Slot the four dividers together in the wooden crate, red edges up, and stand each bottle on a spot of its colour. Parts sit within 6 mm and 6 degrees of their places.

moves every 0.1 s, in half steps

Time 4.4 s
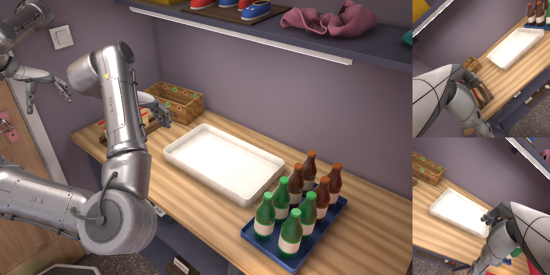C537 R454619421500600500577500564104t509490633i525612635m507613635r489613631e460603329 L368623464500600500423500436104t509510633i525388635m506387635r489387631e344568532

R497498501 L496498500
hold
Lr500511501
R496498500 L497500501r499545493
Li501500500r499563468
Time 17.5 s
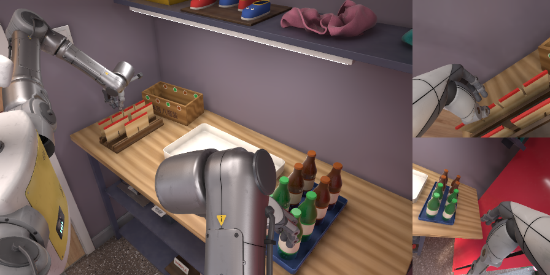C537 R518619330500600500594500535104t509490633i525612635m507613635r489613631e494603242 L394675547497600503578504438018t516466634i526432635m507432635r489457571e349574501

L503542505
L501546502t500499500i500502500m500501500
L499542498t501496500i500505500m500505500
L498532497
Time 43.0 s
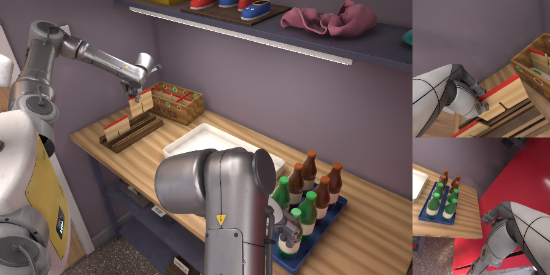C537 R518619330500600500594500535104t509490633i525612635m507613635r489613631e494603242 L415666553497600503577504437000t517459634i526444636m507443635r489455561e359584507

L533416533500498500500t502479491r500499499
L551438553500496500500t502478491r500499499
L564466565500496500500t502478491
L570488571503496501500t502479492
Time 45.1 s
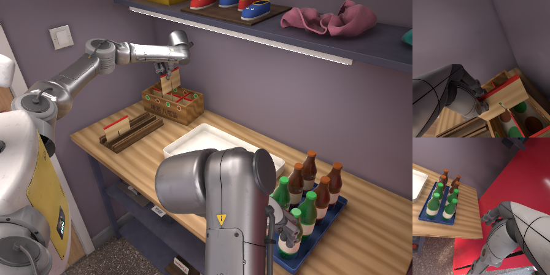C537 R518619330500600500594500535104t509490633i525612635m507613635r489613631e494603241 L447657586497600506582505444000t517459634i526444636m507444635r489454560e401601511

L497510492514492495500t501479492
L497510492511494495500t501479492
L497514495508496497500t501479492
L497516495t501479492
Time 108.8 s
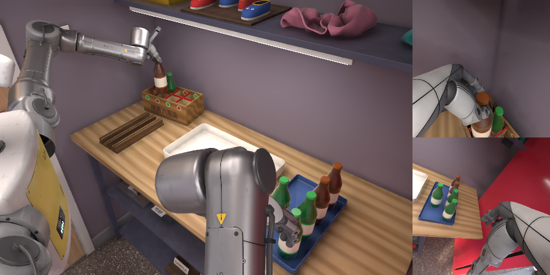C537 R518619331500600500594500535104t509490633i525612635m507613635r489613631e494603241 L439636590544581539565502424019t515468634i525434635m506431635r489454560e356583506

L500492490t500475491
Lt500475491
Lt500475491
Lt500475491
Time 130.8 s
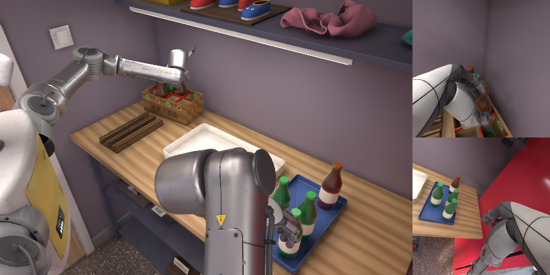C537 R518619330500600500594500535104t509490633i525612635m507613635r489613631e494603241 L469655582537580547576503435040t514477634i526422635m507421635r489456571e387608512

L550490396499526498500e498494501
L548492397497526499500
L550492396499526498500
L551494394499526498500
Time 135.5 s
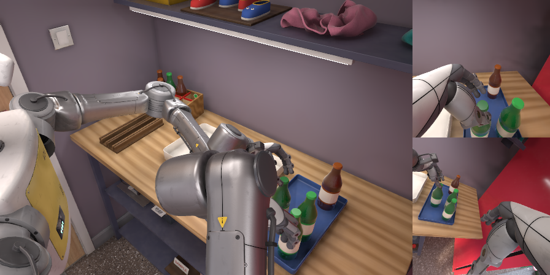C537 R518619330500600500594500535104t509490633i525612635m507613635r489613631e494603241 L555660413552579468444503417039t514477634i526422635m507421635r489456571e455627474

L498546501m500504500e493524497
L498528501t501496500i500505500m500504500e498512497
Lt501496500i500505500m500504500
Li500505500m500504500
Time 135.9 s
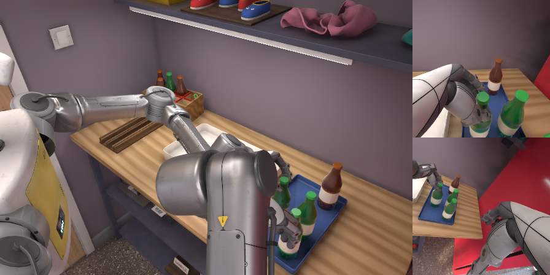C537 R518619330500600500594500535104t509490633i525612635m507613635r489613631e494603241 L555666413552579467444503417028t515472634i526428635m507426635r489456571e455630474

Lt501496500i500505500m500504500
Lt501496500i500505500m500504500
Lt500501500i500501500m500501500
L496498501t501491497i499504498m500504498r500500499
Lt502481494i498508497m500508496r500500497
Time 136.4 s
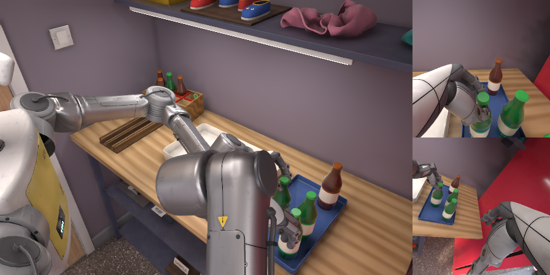C537 R518619330500600500594500535104t509490633i525612635m507613635r489613631e494603241 L555666413552579467444503417023t515470634i526432636m507429636r489456571e455630474

Lt502475491i498512496m499511495
Lt502477492r500500497
L497496502t502477492i498512496m499511496r500500497
L497482502t502477492r500500497
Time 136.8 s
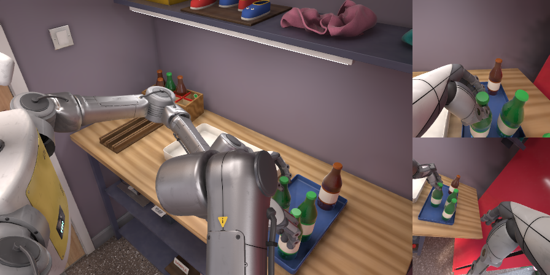C537 R518619330500600500594500535104t509490633i525612635m507613635r489613631e494603241 L555666413552579467444503417019t516467633i526433635m506430634r489456567e455630474

L497462502t502477492r500500497
L497438499t502477492r500499497
L494420502t502477492r500499497e509454506
L490404510500498500500t501477492r500499497e507446510
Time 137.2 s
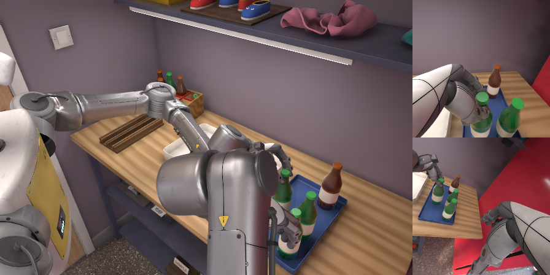C537 R519619330500600500594500535104t509490633i525612635m507613635r489613631e494603241 L555657413552579467444503417019t516467634i525433635m506430635r489455563e456625475

L483394521500496500500t501477492e501438516
L471404542500490500500t501477492r500499498e488444528
L458418563500484500500t501477492r499498499e478454535
L448446579500478500500t501477492e465476541
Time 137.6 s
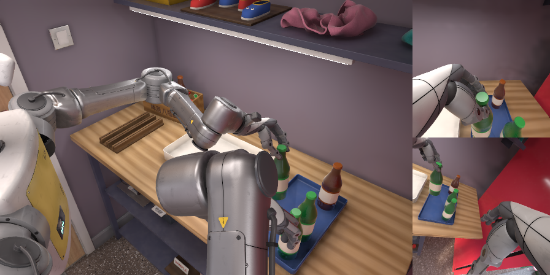C537 R519619330500600500594500535104t509490633i525612635m507613635r489613631e494603241 L550638421554579471450503414019t516467634i525433635m506430635r489454560e453614481

L441468591500476500500t501477492e455484548
L437488596501474502500t501477492e447492551
L436494597501472502500t501477492e448500545
L437496596500472500500t501477492e446498542
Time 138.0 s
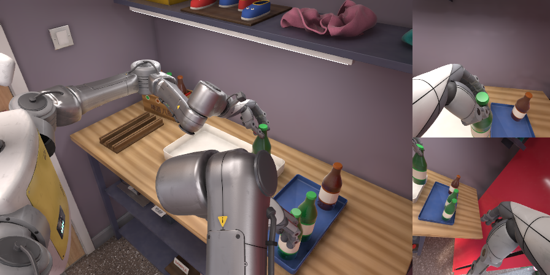C537 R519619330500600500594500535104t509490633i525612635m507613635r489613631e494603241 L539634440559579481466503406019t516467634i525433635m506430635r488453560e443612491

L437500596500472500500t500477492e442500542
L436498597501474502500t500477492e441496541
L436498597499474503500t500477492e441492538
L439498598499472503500t500477492e436492537
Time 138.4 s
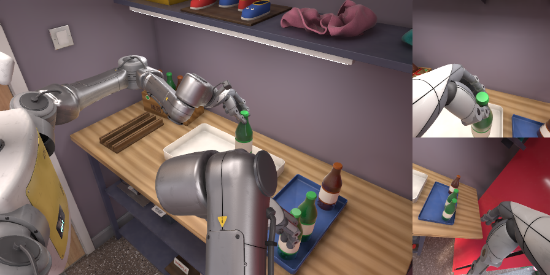C537 R518619330500600500594500535104t509490633i525612635m507613635r489613631e494603241 L526634460561579492484502401019t516467634i525433635m506430635r488453560e430611500

L439498598500472500500t500477492e439490532
L437496596500472500500t500477492e434492531
L436500595501474502500t500477492e434490528
L439494595501474502500t500477492e437482524
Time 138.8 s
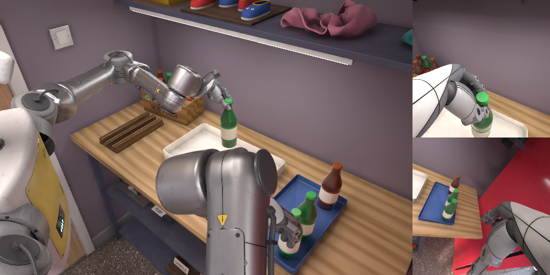C537 R518619330500600500594500535104t509490633i525612635m507613635r489613631e494602241 L516634478561579502500502400019t516467634i525433635m506430635r488453560e415608506

L438500593501472502500t500477492e439488520
L441492594500472500500t500477492e442484518
L440496592500474500500t499477492e438482516
L438494593501474502500t499477492e442484511
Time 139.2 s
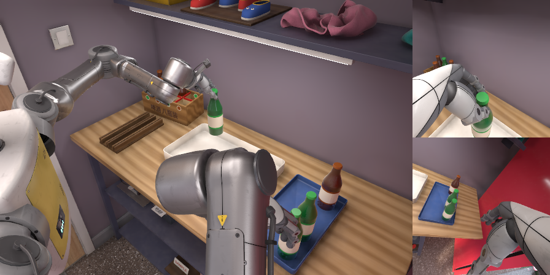C537 R518619330500600500594500535104t509490633i525612635m507613635r489613631e494603241 L502634500559579514521502402019t516467634i525433635m506430635r488453560e402605510

L438496593501472502500t499477492e445482511
L440496592501472502500t499477492e450484508
L440496592500474500500t499477492e449482503
Re503506505 L441494594500474500500t499477492e453484503
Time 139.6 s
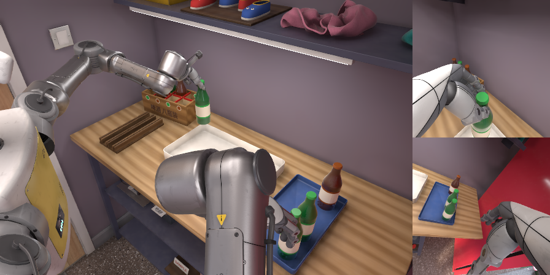C537 R518619330500600500594500535104t509490633i525612635m507613635r489613631e494603241 L490635520555580525539502408019t516467634i525433635m506430635r488453560e389601512

L441492594501472502500t499477492e458480502
L441492591503472501500t499477492e468478500
L439498591503474501500t499477492
L440494592500474500500t498477492i499511497
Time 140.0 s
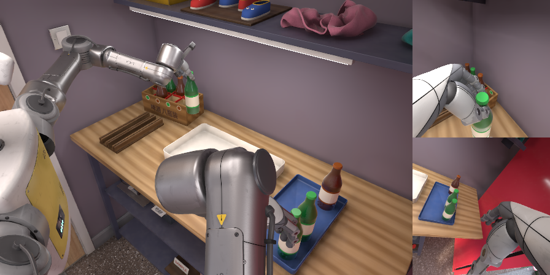C537 R518619330500600500594500535104t509490633i525612635m507613635r489613631e494603241 L480635538550580534554502416019t516467634i525433635m506430635r488453560e380597512

L440494592500474500500t498477492
L441492591501472502500t498477492
L442496588501474502500t498477492
L442496586503474501500t498477492
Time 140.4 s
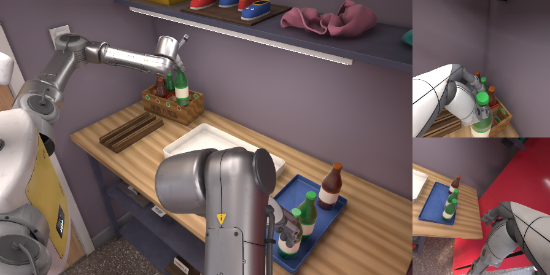C537 R518619330500600500594500535104t509490633i525612635m507613635r489613631e494603241 L466635561541580543570502429019t516467634i526433635m506430635r488453560e375595512

L445498582503476501500t498477492e500498500
L453500569501478502500t498477492
L462500555500482500500t498477492
L472502536502488499500t498477492
